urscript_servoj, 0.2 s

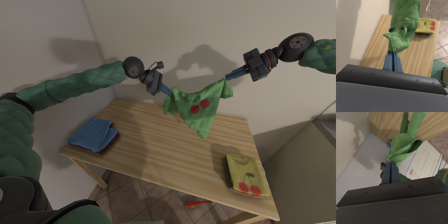R joints 104 59 -94 116 -46 50 -91, 681 -114 1332, 0 81 -59, -67 -43 -60, 2. L joints 71 63 -63 130 88 -55 -23, 652 145 1230, 32 -67 -67, -94 -15 -31, 2. Torso joints 788. Base. Camera 145 22 1555, 73 19 -66, 25 -97 0
servoj([1.8238, 1.0222, -1.6329, 2.0318, -0.8029, 0.8727, -1.5895]) # right
rq_move(251) # right
servoj([1.2389, 1.1009, -1.1017, 2.2742, 1.5422, -0.9597, -0.4086]) # left
rq_move(249) # left
set_torso([0.788])
set_base([0.000, 0.000, 0.0000])

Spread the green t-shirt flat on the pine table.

servoj([1.7746, 1.0479, -1.6352, 2.0475, -0.7589, 0.8187, -1.5511]) # right
rq_move(255) # right
servoj([1.3207, 1.0729, -1.1122, 2.2848, 1.4712, -1.1048, -0.3355]) # left
rq_move(255) # left
set_base([0.000, 0.000, 0.0004])
